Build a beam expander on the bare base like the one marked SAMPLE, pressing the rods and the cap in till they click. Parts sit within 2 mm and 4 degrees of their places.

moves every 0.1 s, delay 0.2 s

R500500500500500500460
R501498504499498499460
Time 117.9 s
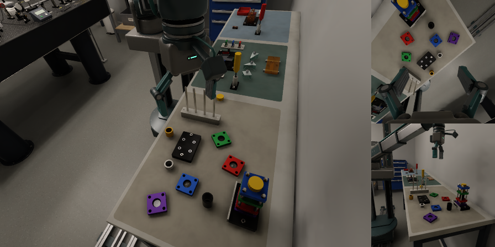C548 R495567322497599490412492454096e491518351

R502495511498496498460
R504498523495492496460
R505507536492488493460
R507516545490484491468
R508520549489483490500
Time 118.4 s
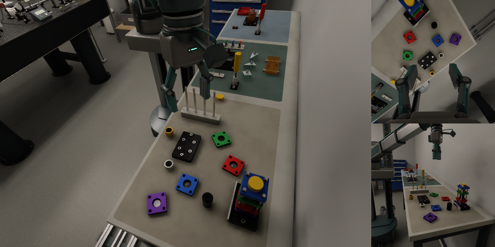C548 R496567327501599486415493449059e490518356

R508522549490483489500
R508522549490483488500
R508523549491483487500
R508522549492483487500
R509522549492483486500
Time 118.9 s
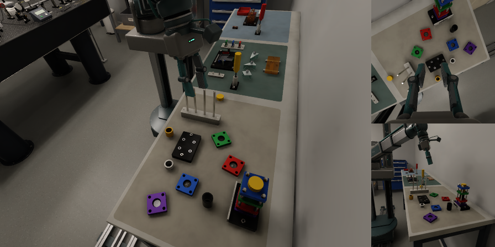C548 R500576348522594473430496429034e483529384

R509522549493483486500
R508522549493484486500
R508522549494484485500
R507519544495485486500
R506516536496488489500
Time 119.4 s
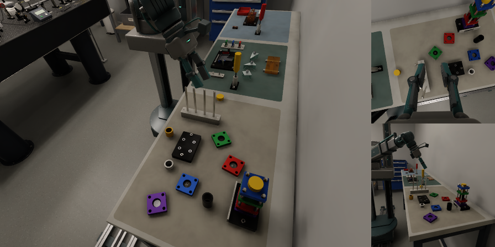C548 R505586370548583471450498414034e473543408

R504510523498492493500
R502505512499496496500
hold
hold
hold
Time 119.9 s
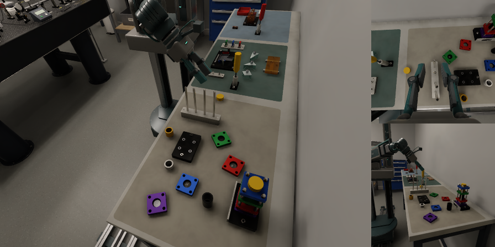C548 R507591382562574475462500407034e467554421

R504511497500500500490
R509523495
R515537492
R518545491501500501500
R517543492
R513535494
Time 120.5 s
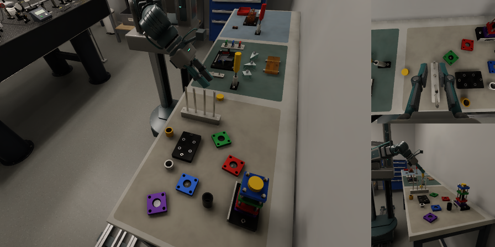C548 R510598381562574475462500407024e469560419

R509524496
R506516498
R503509499
hold
hold
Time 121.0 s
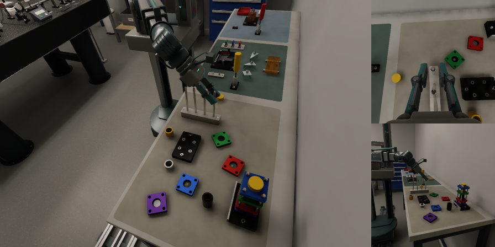C548 R515612378562575475462500407024e474571416

R500500500500500500476
hold
hold
hold
hold
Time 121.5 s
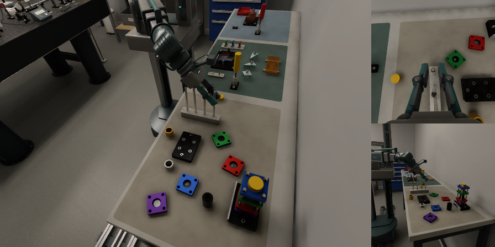C548 R516614378562575475462500407015e474572416

hold
hold
hold
R499490500
R499480500
R499471499
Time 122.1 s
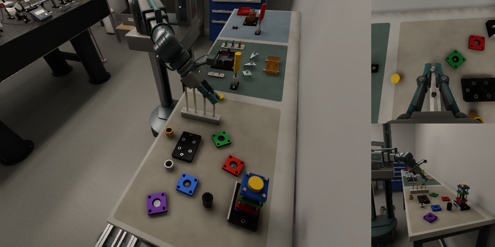C548 R516613378562575475462500407007e474572416

R498470496
R490475484
R481484472
R472492459
R467498453
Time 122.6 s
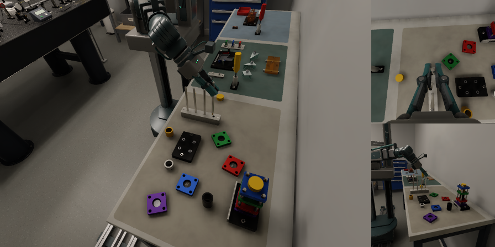C548 R513602375562575475462500407007e473563414

R466502451
R468506454
R475510464
R483512476
R492508489
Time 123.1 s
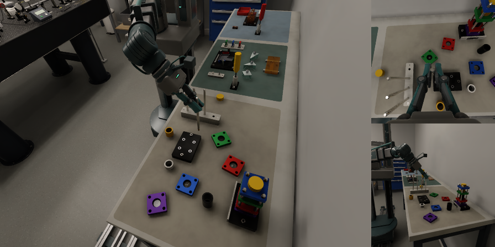C548 R499602355562575476463501407007e462562396

R497504496
hold
hold
hold
R500507500
R500513500500500501500
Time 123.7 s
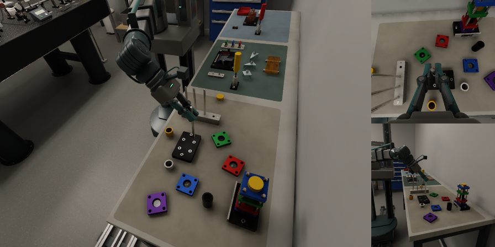C548 R496605351562575475462500407007e458565390

R500516500
R500513500
R500510500
R500507500
R500504500
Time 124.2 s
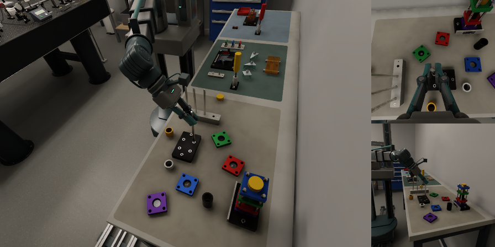C548 R496610351561575475462500407007e458568390

hold
hold
R500504500
R500508500
R500511500
R500510500
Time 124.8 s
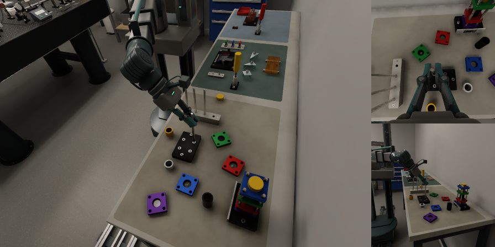C548 R496612351561575475462500407007e458570390

R500512500
R501513500
R501512500
hold
R501504500
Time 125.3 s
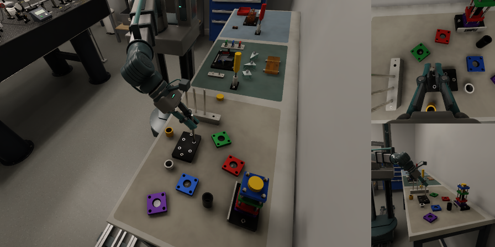C548 R496615351562575475462500407008e458573390

R501500500
hold
hold
R500499501
hold
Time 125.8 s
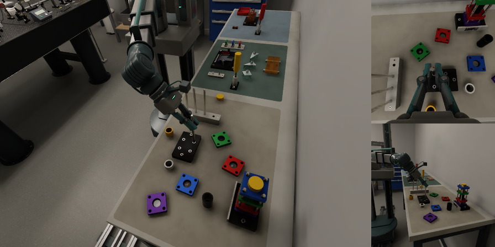C548 R496615351561575475462500407007e458573390

R500498501
hold
hold
R500500500
hold
hold
hold
R500500500500500500517
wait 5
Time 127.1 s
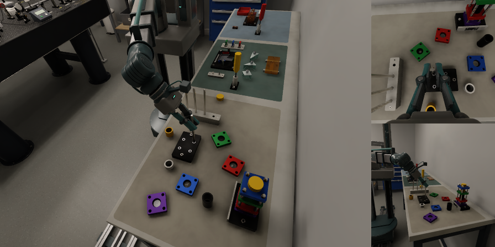C548 R496615351561575475462500407014e458573390

R497497502
R492488504
R484477509
R476466515
R475462523500500499500
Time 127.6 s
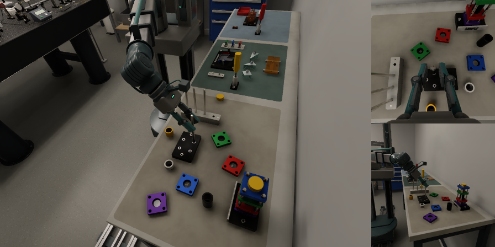C548 R495614351561575475462500407024e458572390

R482464531
R496473538
R513486542
R526498544
R535508544
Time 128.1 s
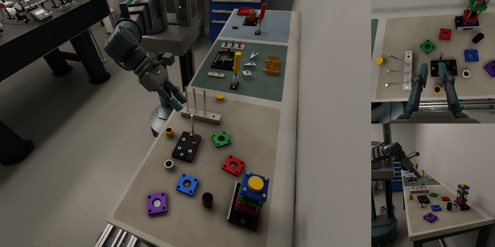C548 R487599362562575475462500407024e451560401

R536515540
R533521531
R526524519
R519527507
R513527501
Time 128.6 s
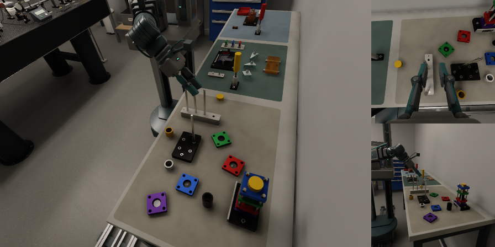C548 R501602380561575475462500407024e462563419

R508522498
R505514498
R502507499
hold
hold
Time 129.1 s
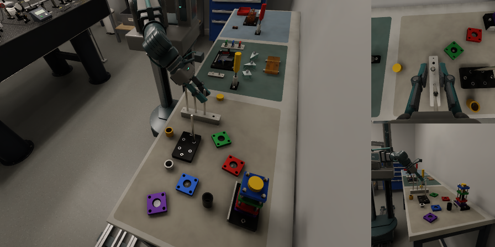C548 R507613381562575475462500407024e467572420

R500500500499499500476
hold
R500500500500500500500
hold
hold
